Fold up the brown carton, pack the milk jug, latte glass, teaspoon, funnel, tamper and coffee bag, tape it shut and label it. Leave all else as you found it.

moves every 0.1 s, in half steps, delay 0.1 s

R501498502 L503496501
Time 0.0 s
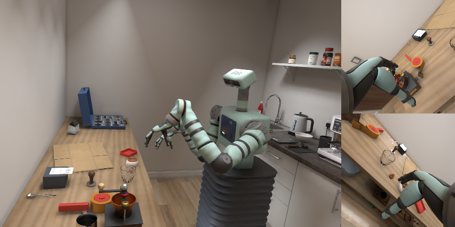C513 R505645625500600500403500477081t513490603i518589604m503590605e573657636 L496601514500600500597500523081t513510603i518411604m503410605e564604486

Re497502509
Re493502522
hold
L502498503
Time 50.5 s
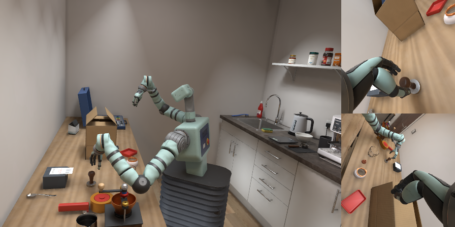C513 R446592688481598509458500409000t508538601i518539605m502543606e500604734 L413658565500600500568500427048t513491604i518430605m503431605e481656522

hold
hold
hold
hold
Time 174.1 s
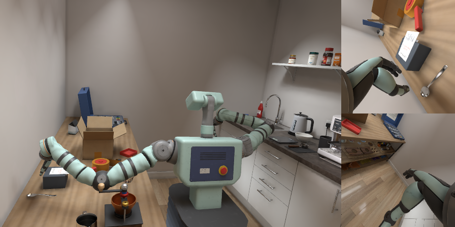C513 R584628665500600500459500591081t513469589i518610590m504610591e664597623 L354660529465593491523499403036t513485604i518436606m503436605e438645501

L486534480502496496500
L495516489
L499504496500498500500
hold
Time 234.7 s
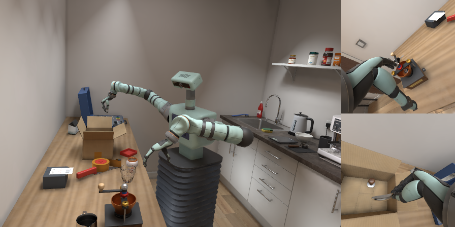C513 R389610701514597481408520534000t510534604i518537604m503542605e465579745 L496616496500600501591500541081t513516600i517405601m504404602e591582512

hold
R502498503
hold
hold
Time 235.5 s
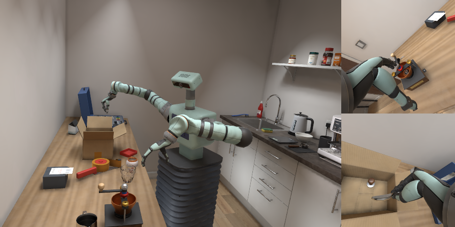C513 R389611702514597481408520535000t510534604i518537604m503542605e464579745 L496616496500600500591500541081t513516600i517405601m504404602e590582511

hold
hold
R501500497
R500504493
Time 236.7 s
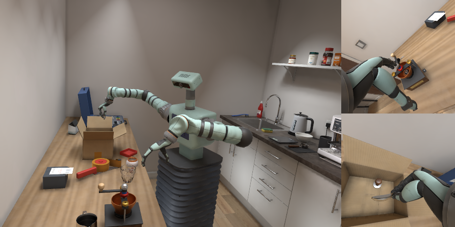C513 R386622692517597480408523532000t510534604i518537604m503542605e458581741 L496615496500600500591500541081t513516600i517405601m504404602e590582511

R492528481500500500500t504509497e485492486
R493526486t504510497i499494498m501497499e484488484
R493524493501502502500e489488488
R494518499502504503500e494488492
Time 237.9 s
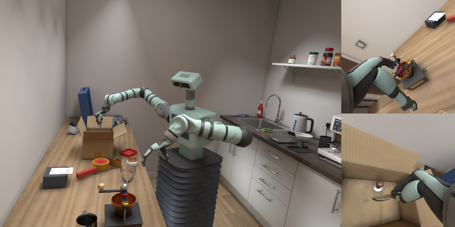C513 R381635691513597480410520538000t510534604i518536603m504542605e455573736 L496615496500600500591500541081t513516600i517405601m504404602e591582511

hold
hold
hold
R500526500500504500500
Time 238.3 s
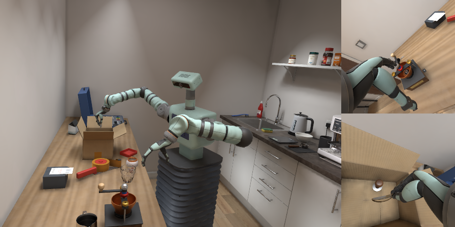C513 R381636691513597480410520539000t510534604i518536603m504542605e455574736 L496615496500600500591500541081t513516600i517405601m504404602e591582511

R497554499498506501500
R497564499498506501500
R498566501500506500500i500499500
R501568502
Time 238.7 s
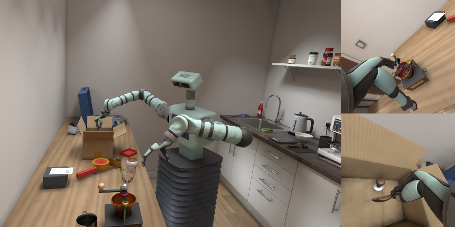C513 R380648691512597479412520542000t510534604i518536603m504542605e452581735 L496615496500600500591500541081t513516600i517405601m504404602e590582511

R503568501
R503570501i499498499
R502570499
R501570502t503505498i499497498
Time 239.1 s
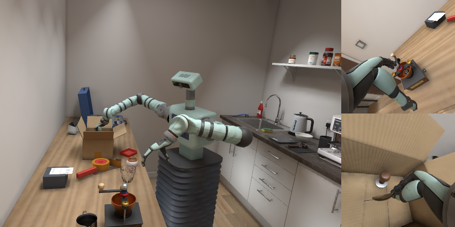C513 R380664691512597479412520543000t510535604i518538604m504542605e449591735 L496615496500600500591500541081t513516600i517405601m504404602e591582511

R501566502
R503554501t503507498i499498499
R503540501i499496499m500497499
R503530501i499495498
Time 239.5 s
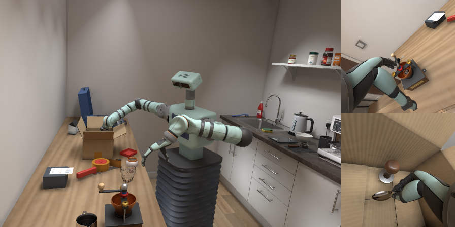C513 R379678691512597479412520543000t510535604i518538604m504542605e447600734 L496615496500600500591500541081t513516600i517405601m504404602e591582511

R504522499t503507498
R503510501
hold
Rt504508497
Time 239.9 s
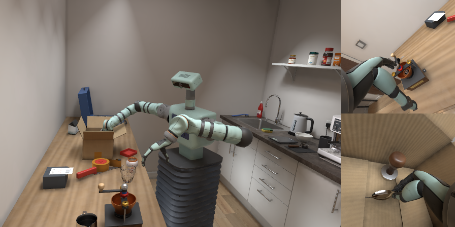C513 R380683691512597479412520543000t510535604i518537604m504542605e447602733 L496615496500600500591500541081t513516600i517405601m504404602e591582511

hold
Rt503506498i499496499 Lt500498501i500501501m500503502
Rt501502500i500499500m500499500 Lt500496503i500504503m500505503
Rt500499500i500500499m500501500
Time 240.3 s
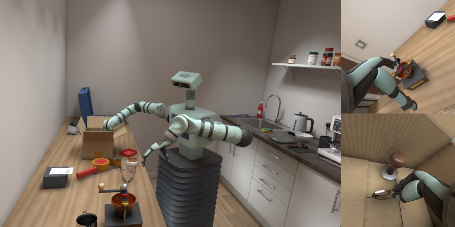C513 R380683691512597479412520543000t510535604i518538604m504542605e447602733 L496615496500600500591500541081t513516600i517405601m504405603e591582511

Rt500499500i500501500m500502500 Li500502501m500502500
Rt500498500i500503500m500502500 Lt500498501i500502501m500501500
Rt501498500i501507502m500503500
Rt502495500i501511501m500507500
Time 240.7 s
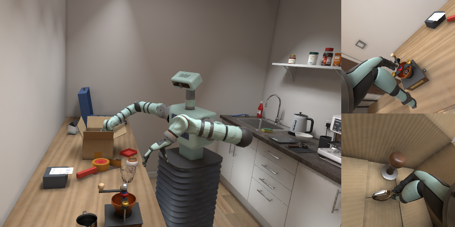C513 R380683691512597479412520543000t508532604i518537604m503544606e447602733 L496615496500600500591500541081t513512603i517410604m504409604e591582511

Rt503490500i501516499m500512499
Rt503485500i500520500m500515500
Ri500517501m500513500
Rt501493500i499510501
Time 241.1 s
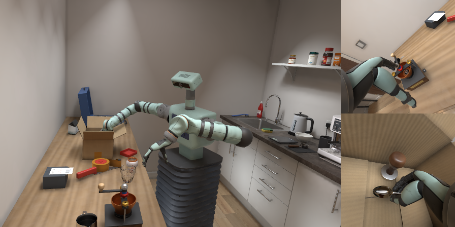C513 R380682691512597479412520543023t512521604i519556605m503557605e447602733 L496615496500600500591500541081t513512603i517410604m504409605e591582511

Ri499504500
hold
Rm500502500
R501494502
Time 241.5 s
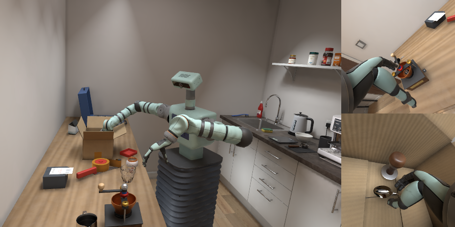C513 R380682691512597479412520543034t512516604i518562605m503562605e447602733 L496615496500600500591500541081t513512603i517410604m504409605e591582511

R501474502
R502452499
R502432499m500499500
R503416501
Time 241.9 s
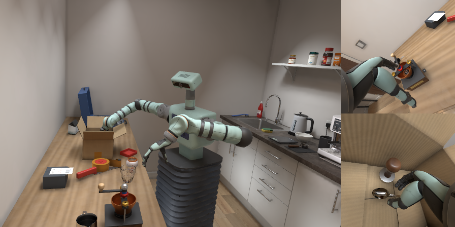C513 R379673691512597479412520543034t512516604i518562605m503563605e448596734 L496615496500600500591500541081t513512603i517410604m504409605e591582511

R503404501
R503396501
R504396495
R507402485
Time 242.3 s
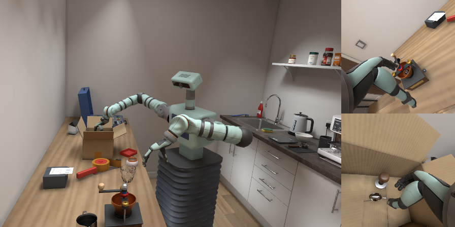C513 R380652690511597479412520543034t512516604i518562605m503562605e451582735 L496615496500600500591500541081t513512603i517410604m504409605e591582511

R516414467495494496500
R526428446489486495500
R532440430489480495500
R538448421491478497500
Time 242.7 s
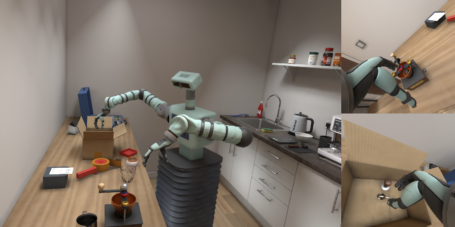C513 R385635679516596475409524534034t512516604i518562605m503562605e452577735 L496615496500600500591500541081t513512603i517410604m504409605e590582511

R539450415491476497500
R539450415493476497500
R541450414494474499500
R541448414494472499500 L504496495500498500500
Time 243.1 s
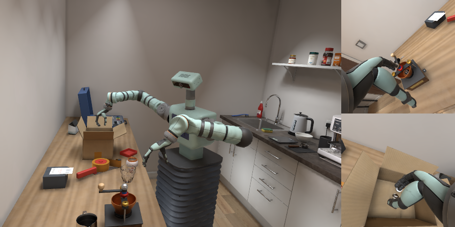C513 R393626662522594474405526517034t512516604i518562605m503562605e449580733 L496615496500600500591500541081t513512603i517410604m504409605e590582511

R541450414497472502500 L507496464497486502500
R541450414498470504500 L509494431495472506500
R539448412499470506500 L510494416495466506500
R539448412500470507500 L512494414493464505500
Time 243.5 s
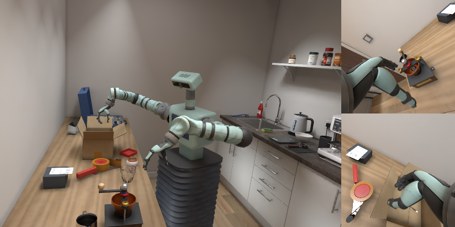C513 R403614641525595479403524492034t512516604i518562605m503562605e438586721 L497615483497600497583504556081t513512603i517410604m504409605e590582511

R542450413502468511500 L510492416493464505500
R543450415503468512500 L508492417495464506500
R542448416505468514500 L510492416492464506500
R542448416506470515500 L511494417492464506500
